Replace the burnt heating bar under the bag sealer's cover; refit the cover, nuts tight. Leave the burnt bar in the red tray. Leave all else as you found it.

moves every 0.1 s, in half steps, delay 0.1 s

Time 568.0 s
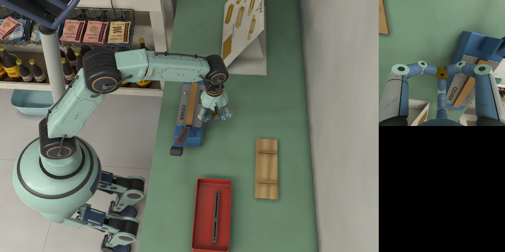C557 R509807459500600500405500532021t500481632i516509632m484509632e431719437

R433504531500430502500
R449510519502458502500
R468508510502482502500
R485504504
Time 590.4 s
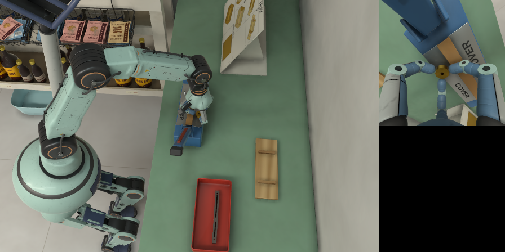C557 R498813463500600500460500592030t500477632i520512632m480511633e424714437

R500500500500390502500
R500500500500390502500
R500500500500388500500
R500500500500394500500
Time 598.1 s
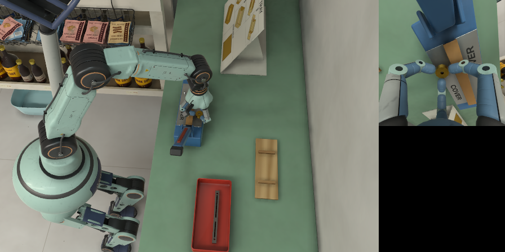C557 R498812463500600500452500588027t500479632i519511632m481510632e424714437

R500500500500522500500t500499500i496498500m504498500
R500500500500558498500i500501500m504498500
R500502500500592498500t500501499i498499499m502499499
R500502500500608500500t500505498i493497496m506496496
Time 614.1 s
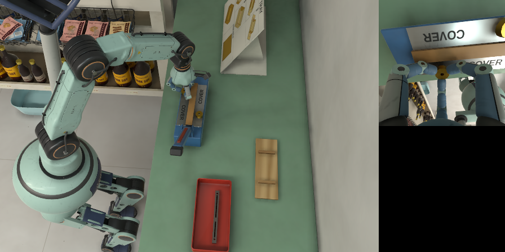C557 R484813490500600500433500426021t500481632i517509632m484509632e420713444

R500500500500442500500t500497500i502501500m498502500
R500500500500408500500t500496500i502501500m498502500
R500500500500394502500
R500500500498390502500t500499500
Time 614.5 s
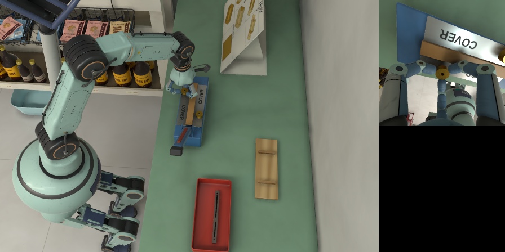C557 R484813490500600500476500403027t500478632i520511632m482511632e420713444

R500500500500388500500i501500500m499501500
R500500500500390500500i501501500m499501500
R500500500500388502500t500499500
R500500500500390502500m499500500
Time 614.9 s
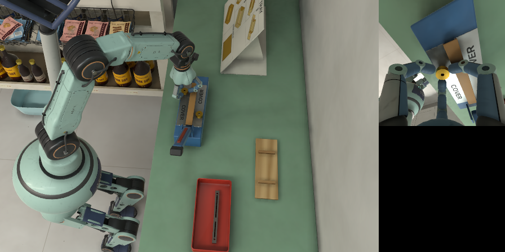C557 R484813490500600500557500418029t500478632i520511632m481512632e420713444

R500500500500390502500
R500500500500388500500
R500500500500388500500
R500500500500388502500
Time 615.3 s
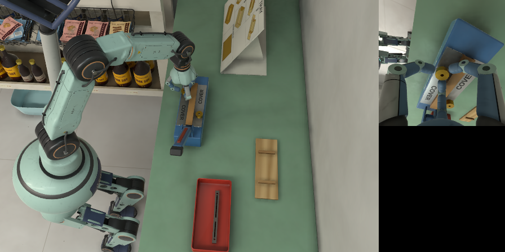C557 R484813490500600500597500477030t500477632i521511632m480512632e420713444

R500500500500386502500
R500500500500390502500
R500500500500390500500
R500500500500388500500
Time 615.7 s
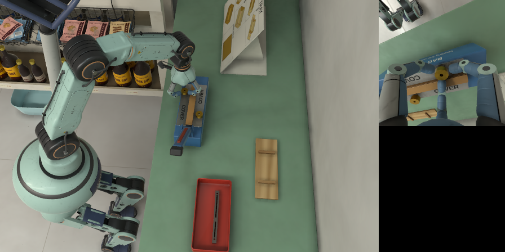C557 R484813490500600500576500565030t500477632i521511632m480512632e420713444

R500498500500388502500
R500498500500390502500
R500500500500388500500
R500500500500388500500
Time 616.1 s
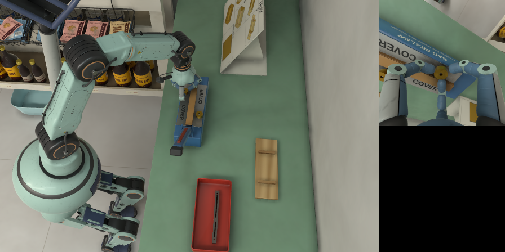C557 R484813490500600500504500600030t500477632i521511632m480512632e420713444

R500500500498388500500
R500500500498390500500
R500500500500388502500
R500500500500388502500
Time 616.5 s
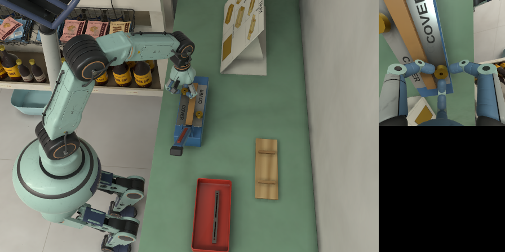C557 R484813490500600500428500569030t500477632i521511632m480512632e420713444

R500500500500388502500
R500500500500388500500
R500500500500388500500
R500500500500398502500
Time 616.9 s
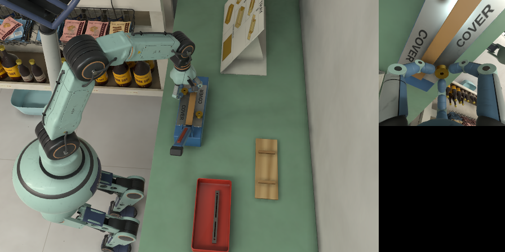C557 R484813490500600500400500502030t500477632i521511632m480512632e420713444

R500500500500436502500
R500500500500476500500
hold
hold
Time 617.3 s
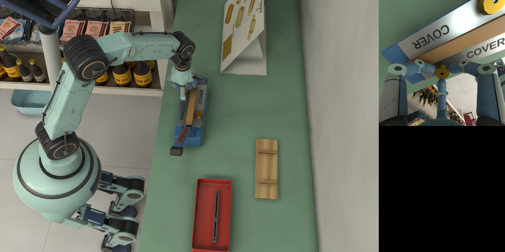C557 R484812490500600500411500454030t500477632i521511632m480512632e420713444

R502500500500502500500t500505500i496498500m504498500
R502500500500504500500
R500502500500510500500i496498500
R500502500500524500500t500503501i500501500m504498501
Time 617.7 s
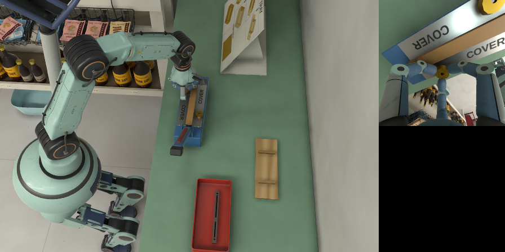C557 R484812490500600500410500457024t500481632i519510633m483510632e420713444

R500500500500558500500t500498500i499500499m499500500
R500500500500592498500t500501499i495498498m503498498
R500500500500608498500t500503497i492495495m505496495
R500500500500610500500t500506496i490494494m509495494
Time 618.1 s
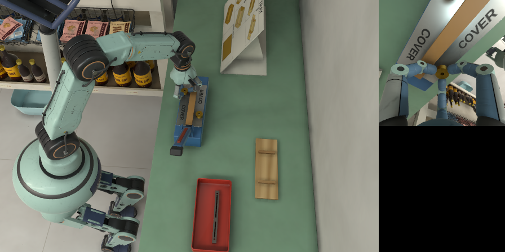C557 R484813490500600500400500506023t500480632i517510632m484510632e420713444

R500500500500610500500i491496495
R500500500500612498500m507496496
R500500500500612498500t500505497
R498500500500610500500
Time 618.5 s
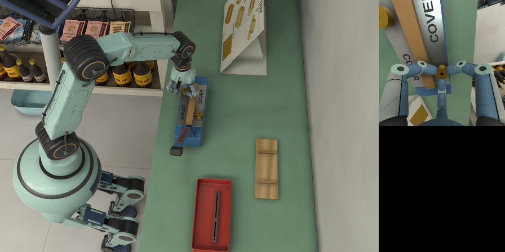C557 R484813490500600500438500578021t500481632i517509632m485509631e420713444

R498500500500610500500
R498500500500612498500
R498500500500612498500
R498500500500614500500
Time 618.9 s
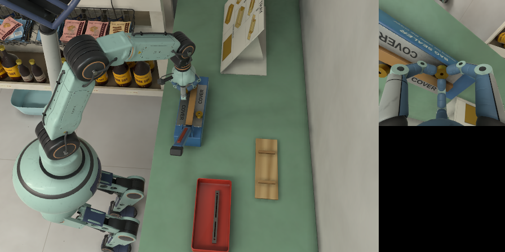C557 R484813489500600500516500599021t500481632i516509632m484508632e420713444

R498500502500612500500
R498500502500614500500
R498500502500612498500
R498500502500612498500
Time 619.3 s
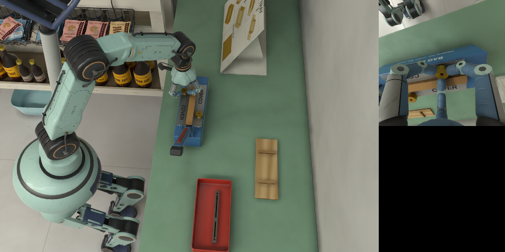C557 R484813489500600500584500554021t500481632i516509632m484508632e420713444

R500500502500612498500
R500500502500614500500i494495496
R500500502500614500500
R500500502500612498500
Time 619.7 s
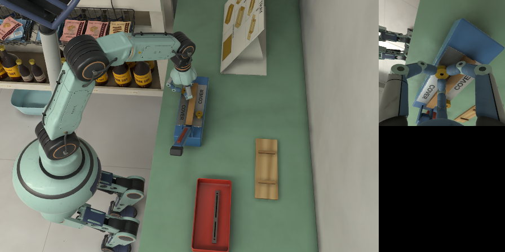C557 R484813489500600500596500473021t500481631i516509632m484509632e420713444

R499500504500612498500
R499500504500610498500
R500500502500610498500
R502500502500610498500
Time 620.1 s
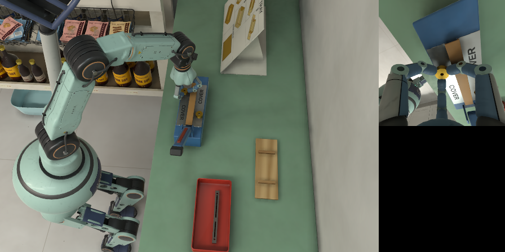C557 R484813489500600500545500411021t500481631i516509632m484509632e420713444

R502500502500612498500
R502500502500614498500
R502500502500614498500
R502500502500604500500
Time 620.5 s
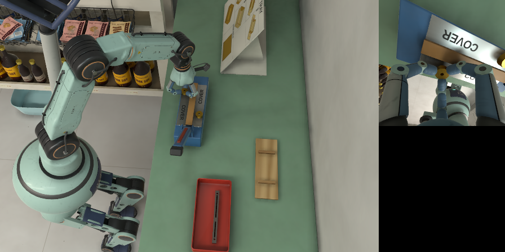C557 R484813489500600500474500403021t500481631i516509632m485509632e420713444

R502500502500564500500
R502500500500524500500
Ri492495495
hold
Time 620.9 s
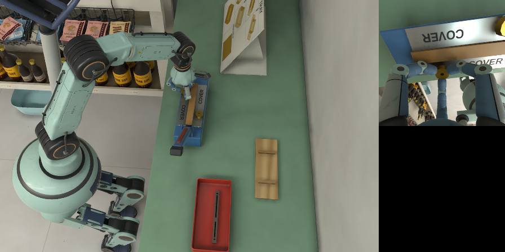C557 R484813490500600500430500428021t500481631i517509632m485509632e420713444

R502500500500498500500t500504498i494497496m505497497
R502500500500490500500t500501499i498499499m502499499
R502500500500474500500t500499500i501500500m499500500
R500500500500440500500t500496500i503501500m497502500
R500500500500408500500
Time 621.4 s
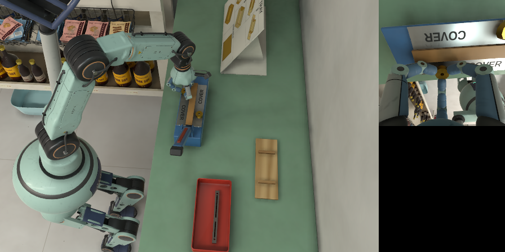C557 R484813490500600500437500422022t500481631i517510632m484509632e420713444

R500500500500390500500t500498500
R500500500500388502500
R500500500500390502500m499501500
R500500500500390502500t500499501i501501501
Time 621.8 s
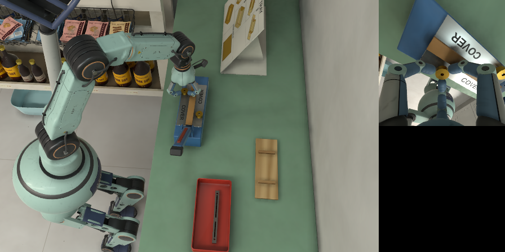C557 R484813490500600500508500400028t500478631i519511632m482511632e420713444

R500500500500390500500m499500501
R500500500500388500500m499500501
R500500500500388502500
R500500500500390502500
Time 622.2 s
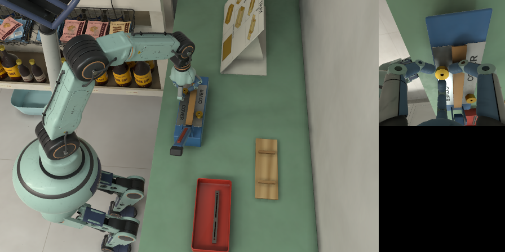C557 R484813490500600500579500439030t500477632i520511633m480511632e420713444

R500500500500388502500
R500500500500388502500
R500500500500390502500
R500500500500388500500
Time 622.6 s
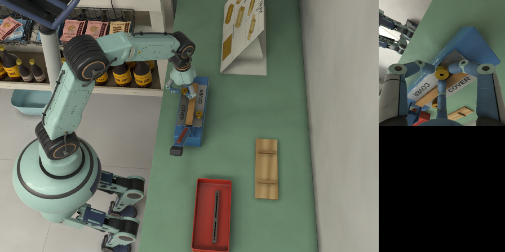C557 R484813490500600500598500518030t500477632i520511633m480511633e420713444

R500500500500388500500
R500500500500390502500
R500500500500390502500
R500500500500390502500
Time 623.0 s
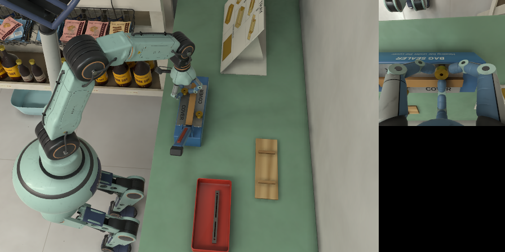C557 R484813490500600500552500585030t500477632i520511633m480511633e420713444

R500498500500388500500
R500500500500388500500
R500500500500388500500
R500500500500390502500
